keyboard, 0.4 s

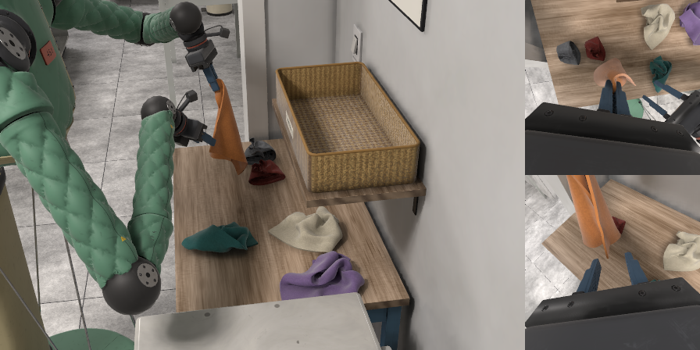R -191 847 1597, 46 69 57, 83 -9 -56, 44. L -159 741 1725, 33 94 -7, -21 0 -98, 3. Base. Camera 1871, -2 52 86, 100 3 0

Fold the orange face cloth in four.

L> x1
